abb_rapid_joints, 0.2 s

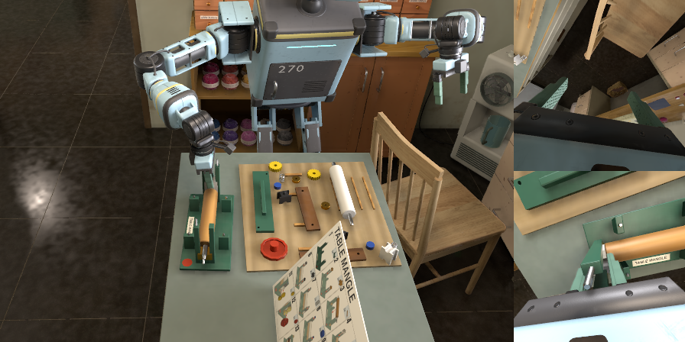R joints 105 65 -86 95 -88 81 -51, 510 -386 98, 2 14 -99, 98 -17 0, 29. L joints 132 73 -81 121 -92 104 -109, 443 385 311, 31 15 -94, -42 91 1, 110. Torso joints 423. Base. Camera 1658 -474 1128, -74 15 -65, 17 98 4
T_ROB_R: MoveAbsJ [105.1,64.9,-85.8,94.8,-88.1,80.7,-50.9], vmax, fine, tool0;
T_ROB_R: g_MoveTo 28.9;
T_ROB_L: MoveAbsJ [132.0,73.0,-80.8,121.3,-92.3,103.5,-109.0], vmax, fine, tool0;
T_ROB_L: g_MoveTo 110.0;
Set_torso [423.1];
Set_base [0.0,0.0,0.0];

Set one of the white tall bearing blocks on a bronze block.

T_ROB_R: g_MoveTo 40.2;
